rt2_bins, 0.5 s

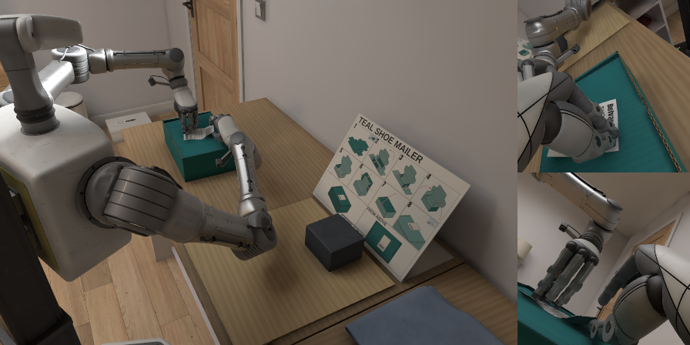R 685 186 132, 32 82 -47, 17 44 88, 11, tips 15 31 134, 17 69 135, 7 47 80, -11 43 71. L 650 292 111, 0 -1 -100, 35 94 -1, 0, tips 18 -48 133, 26 -55 136, 6 -49 132, -11 -54 130. Base. Camera -234 -761 857, 64 51 -57, 62 -78 0

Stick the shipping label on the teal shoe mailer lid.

0 129 128 128 128 128 128 228 128 128 128 128 128 128 128 128 128 128 128 128 129 129 139 128 128 128 254 128 128 128 128 128 128 128 128 128 128 128 128 128 128 128
